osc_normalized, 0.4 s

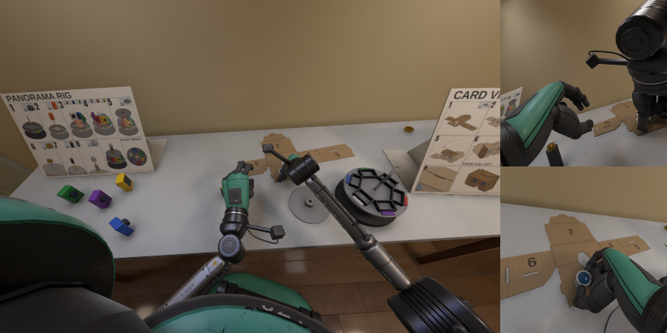R 522 24 -1, 7 30 -95, 96 -28 -2, 16, tips 17 24 106, 17 67 108, 6 44 67, -10 41 60, -21 40 54. L 423 122 85, 83 1 -56, -53 -34 -78, 26, tips 15 -26 124, 24 -67 125, 6 -68 125, -10 -40 66, -22 -40 59. Base. Camera 133 23 507, 60 20 -78, 27 -96 -4

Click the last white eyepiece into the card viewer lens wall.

[0.000, 0.000, 0.012, 0.000, 0.000, 0.000, 0.75, 0.000, 0.000, 0.000, 0.000, 0.000, 0.000, 0.000, 0.000, 0.000, 0.000, 0.000, 0.000, 0.000, 0.000, 0.000, 0.000, 0.000, 0.000, 0.000, 0.000, 0.000, 0.45, 0.000, 0.000, 0.000, 0.000, 0.000, 0.000, 0.000, 0.000, 0.000, 0.000, 0.000, 0.000, 0.000, 0.000, 0.000, 0.000, 0.000, 0.000]
